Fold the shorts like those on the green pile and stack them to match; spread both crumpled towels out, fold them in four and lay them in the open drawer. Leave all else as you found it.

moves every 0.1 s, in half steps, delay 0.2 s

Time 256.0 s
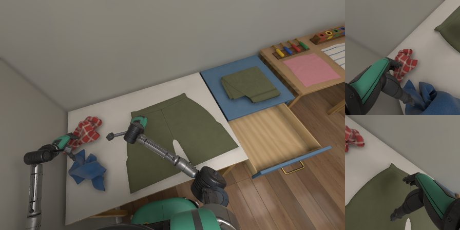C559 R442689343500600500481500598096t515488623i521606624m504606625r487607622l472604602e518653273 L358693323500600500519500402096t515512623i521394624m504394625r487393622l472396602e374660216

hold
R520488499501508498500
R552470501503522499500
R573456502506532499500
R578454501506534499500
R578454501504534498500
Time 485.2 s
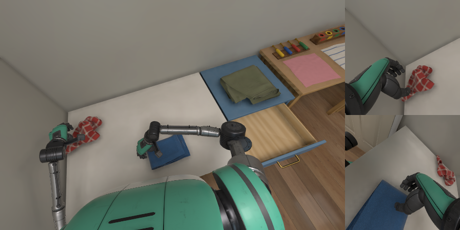C559 R451715321516599505407517467047t515516624i521578625m504578625r488578621l472580609e548660320 L363673333482594529548534419047t515484625i521423625m504422625r487422622l472420609e388677225

R501520498
R501514498
R500514500
hold
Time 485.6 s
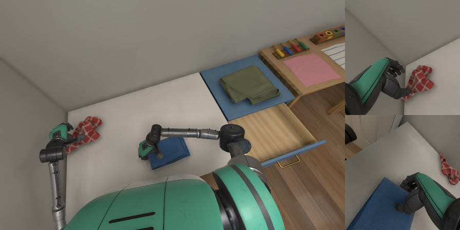C559 R452722321516599505407517467047t515516624i521578625m504578625r488578621l472580609e548662319 L363673333483594529548534419047t515484625i521423625m504422625r487422622l472420609e388677225

hold
hold
Rt500506500i500495500m500495500r500495500l500494500
hold
Ri500495500m500495500r500495500l500494500
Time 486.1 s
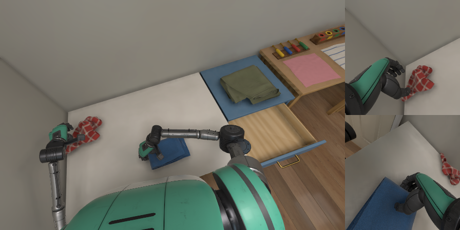C559 R451723321516599505407517467048t515515624i521577625m504578625r488578621l472580609e547663318 L363673333482594529548534419047t515484625i521423625m504422625r487422622l472420609e388677225

Rt500501500i500495500m500495500r500495500l500494500
Ri500495500m500495500r500495500l500494500
Ri500495500m500495500r500495500l500495500
Ri500495500m500495500r500495500l500495500
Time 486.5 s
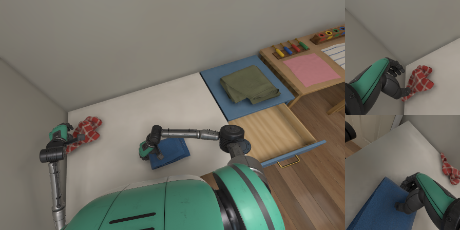C559 R452723321516598506407517467040t515516624i521571625m504571625r488572622l472573609e547663318 L363673333482594529548534419047t515484625i521423625m504422625r487422622l472420609e388677225

Ri500495500m500495500r500495500l500495500
Ri500495500m500495500r500495500l500495500
Ri500495500m500495500r500495500l500495500
Ri500494500m500495500r500495500l500495500
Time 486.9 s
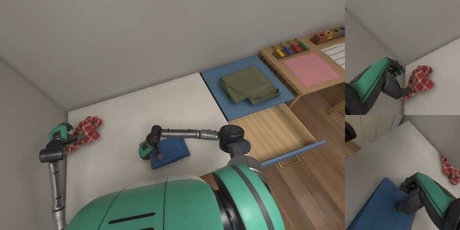C559 R451723321517598506407517467035t515515624i521565625m504565625r488566622l472566609e547663318 L363673333482594529548534419047t515484625i521423625m504422625r487422622l472420609e388677225

Ri500494500m500494500r500495500l501495500
Ri500493500m500494500r500495500l501495500
Ri500493500m500494500r500495500l500495500
Ri500493499m500494499r500495500l500495500
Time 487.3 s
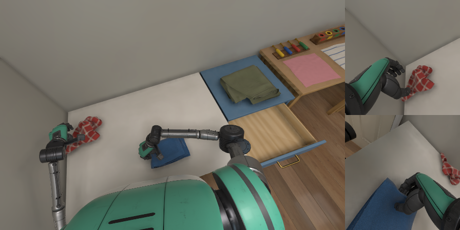C559 R451723321516598506407517467030t515515624i521559626m504559626r488560622l472560609e547663318 L363673333482594529548534419047t515484625i521423625m504422625r487422622l472420609e388677225

Ri500492498m500494499r500495500l500495500
Ri500493498m500494499r500494500l500495500
Rm500495500r500494500l500496500
Rt501514499i499497499m500499499r500495500
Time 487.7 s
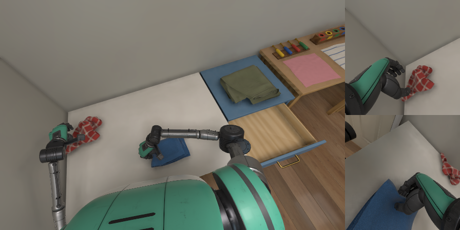C559 R451723321516598506407517467022t515515624i522552626m504552625r488554622l472553609e547663318 L363673333482594529548534419047t515484625i521423625m504422625r487422622l472420609e388677225

Rt502531494i498490496m500495497
Rt505546485i497482491m501491494
Rt505547481i497480489m501488494
Rt505545481i497480489m500488495
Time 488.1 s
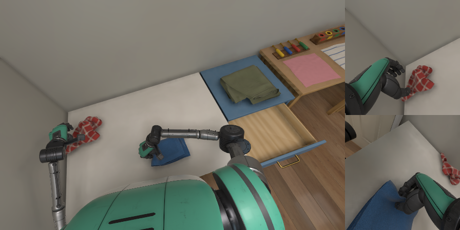C559 R452723321517598506407518467013t515519625i521547624m504549625r487548622l472549609e547663318 L363673333482594529548534419047t515484625i521423625m504422625r487422622l472420609e388677225

Rr500499499
Rt505545480
R501506498t505546480
Rt505546479
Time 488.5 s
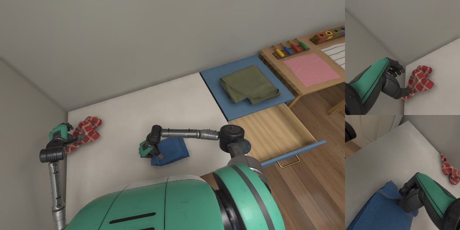C559 R452723321517598506407517467006t516524624i521545624m505546625r487547622l472549609e547663319 L363673333482594529548534419047t515484625i521423625m504422625r487422622l472420609e388677225

hold
Rt505546479
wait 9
R513476502499500502500
R528444509498500503500
R538432515498500506500
R542436516497500505500
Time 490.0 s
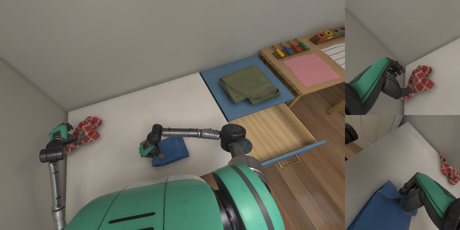C559 R453719322516599506407517467005t516526624i521546624m505546625r487547622l472549609e549662319 L363673333483594529548534419047t515484625i521423625m504422625r487422622l472420609e388677225

R545440515498500503500
R544442517498500503500
R541442517498500503500e545466501
R541442517498502503500
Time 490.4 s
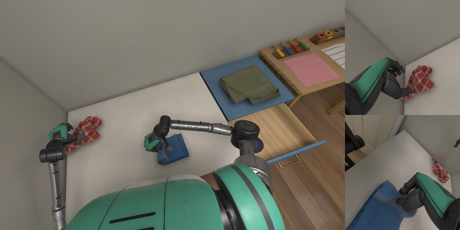C559 R462706325512599505407513466005t516527624i521546624m505547625r487547622l472549609e559657320 L363673333483594529548534419047t515484625i521423625m504422625r487422622l472420609e388677225

R541440515498504503500
R541442515497504505500
R538442515497504505500
R538442515497504505500
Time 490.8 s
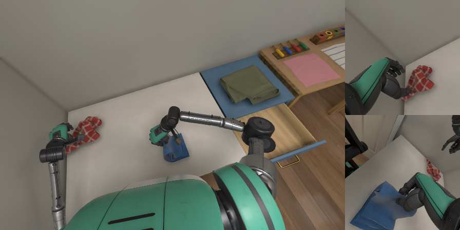C559 R471693328508600503406509468005t516527624i521546624m505547625r487547622l472549609e569650319 L363673333482594529548534419047t515484625i521423625m504422625r487422622l472420609e388677224

R538442515497504505500
R535444516497506505500
R523454513498514503500
R512466508499524502500
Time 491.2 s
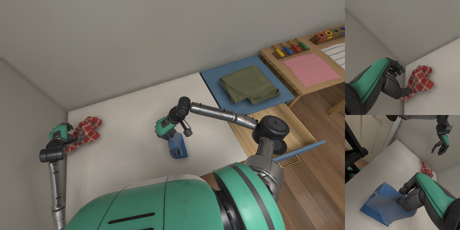C559 R479681331504600501405504470005t516527624i521547624m505547625r487547622l472549609e577645317 L363673333483594529548534419047t515484625i521423625m504422625r487422622l472420609e388677224

R503472507501528503500 L500500500
R503472507501528503500t505544479
R503472507499528502500
R504474505499528502500
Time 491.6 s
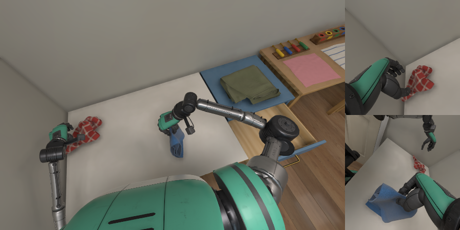C559 R482674333501600500401501487005t515527624i521547624m505547625r487547622l472549609e582641315 L363673333482594529548534419047t515484625i521423625m504422625r487422622l472420609e388677224

R498482503501532503500
R492492502501534503500
R490496501501534503500
R493498500502534501500
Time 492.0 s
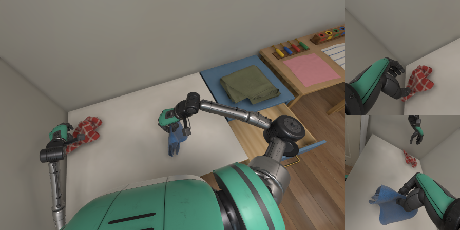C559 R482669334500600500400500510005t515527624i521547624m505547626r487547622l472549609e585639313 L363673333482594529548534419047t515484625i521423625m504422625r487422622l472420609e388677224

R493498500502534501500e498494503
R490496501502536501500
R490496501502536501500
R490496501502534501500
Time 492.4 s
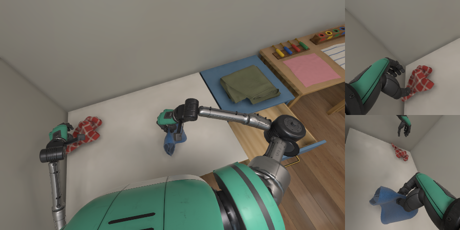C559 R480669334498600501406498534005t514528624i521547624m505547626r487547622l472549609e585638313 L363673333483594529548534419047t515484625i521423625m504422625r487422622l472420609e388677224

R492496502502534501500
R492496502500536500500
R491496499500536500500
R491496499502534501500
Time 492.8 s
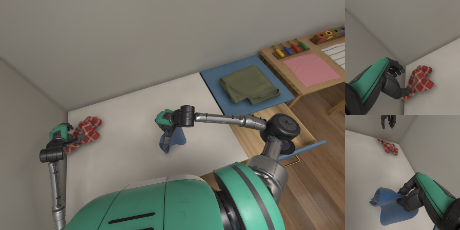C559 R478668335498600502418497557004t514528624i521547624m505548626r487547622l472549609e583639315 L363673333482594529548534419047t515484625i521423625m504422625r487422622l472420609e388677225

R490496501502534501500
R492496502502534501500
R490496501502534501500
R490498501502536501500e461504520
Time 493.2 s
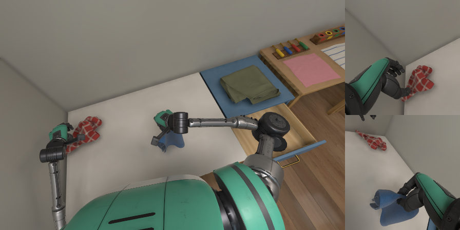C559 R476667335498600503436496577004t513528624i521547624m505548626r487548622l472549609e577642319 L363673333482594529548534419047t515484625i521423625m504422625r487422622l472420609e388677225

R490498501500536500500
R492496502500532500500m500487492
R494496501502520501500
hold
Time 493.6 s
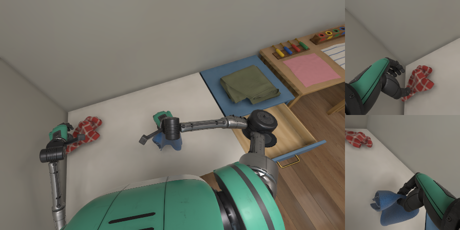C559 R474667335498600504458495590004t512528624i521547624m505548626r487548622l472549609e568643322 L363673333482594529548534419047t515484625i521423625m504422625r487422622l472420609e388677225

hold
hold
R501500498498500499500
hold
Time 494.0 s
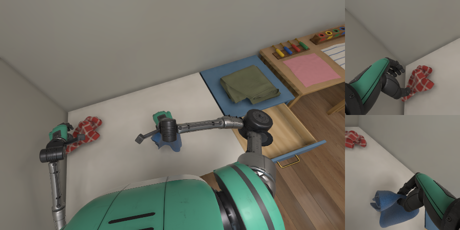C559 R473667336497600505463494593004t512528624i521547624m505548626r487548622l472549609e565644324 L363673333482594529548534419047t515484625i521423625m504422625r487422622l472420609e388677225

hold
hold
hold
hold
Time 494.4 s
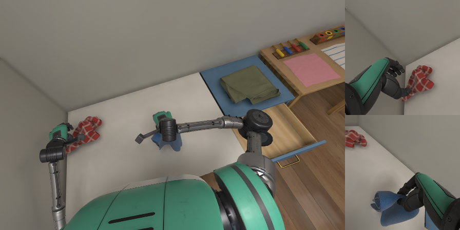C559 R473667335498600505463495593004t512528624i521547624m505548626r487548622l472549609e565644324 L363673333483594529548534419047t515484625i521423625m504422625r487422622l472420609e388677225

hold
hold
hold
hold
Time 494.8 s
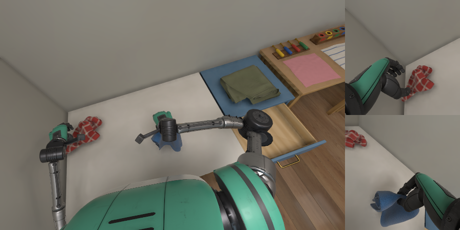C559 R473667335498600505463495593004t512528624i521547624m505548626r487548622l472549609e565644324 L363673333482594529548534419047t515484625i521423625m504422625r487422622l472420609e388677225

hold
hold
hold
hold
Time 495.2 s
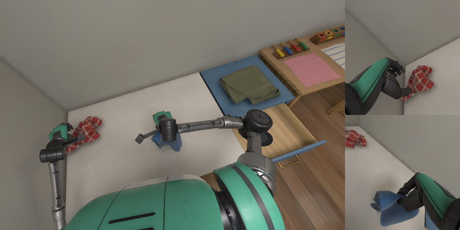C559 R473667335498600505463495593004t512528624i521547624m505548626r487548622l472549609e565644324 L363673333482594529548534419047t515484625i521423625m504422625r487422622l472420609e388677225

hold
hold
hold
hold
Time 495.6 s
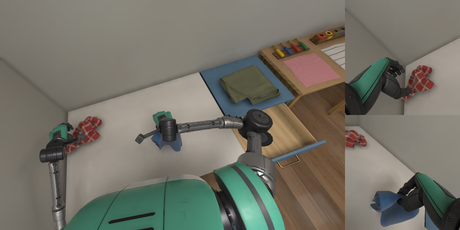C559 R473667335498600505463495593004t512528624i521547624m505548626r487548622l472549609e565644324 L363673333482594529548534419047t515484625i521423625m504422625r487422622l472420609e388677225

hold
hold
hold
hold
hold
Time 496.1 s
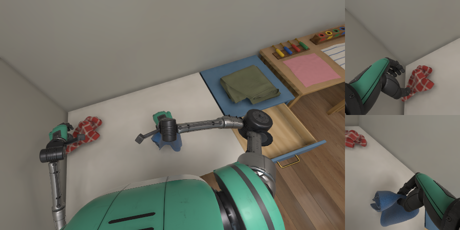C559 R473667335498600505463495593004t512528624i521547624m505548626r487548622l472549609e565644324 L363673333482594529548534419047t515484625i521423625m504422625r487422622l472420609e388677225

hold
R500494500 L500494500
R498482499e492512490 L500482500502500501500e504488501
R498464499e487514480 L501464498e511472502
R501450498e485502476 L501448498e511460505
R501446498e484494477 L499446497e509458508
